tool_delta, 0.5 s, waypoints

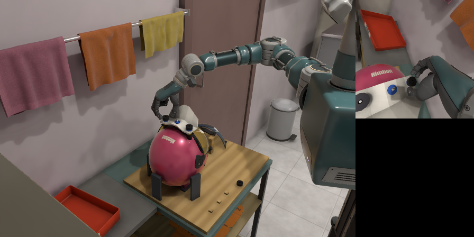R -47 552 991, 0 100 0, -99 0 -12, 32, tips 15 23 124, 24 70 126, 7 70 125, -10 40 66, -22 39 59. Base. Camera 1639, 0 50 87, 100 0 0

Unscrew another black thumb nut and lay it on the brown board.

R501501501500500603499t500500500i500500500r500500500l500500500 B500500500
